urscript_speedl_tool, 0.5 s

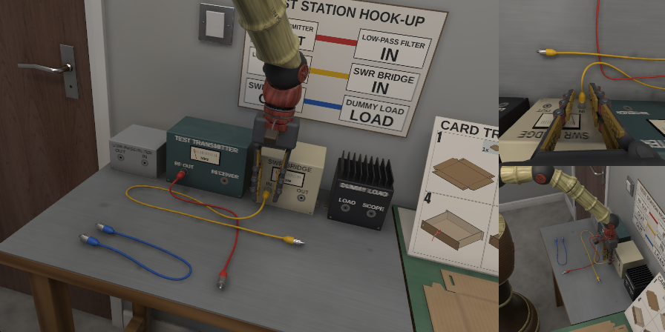R 87 435 717, 0 100 0, -99 0 17, 30. Camera 495, 5 46 88, 99 -11 0

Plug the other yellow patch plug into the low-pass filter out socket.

speedl(in_tool([0.003, -0.002, -0.035, 0.00, 0.00, 0.00]), a=5)
rq_move(196)
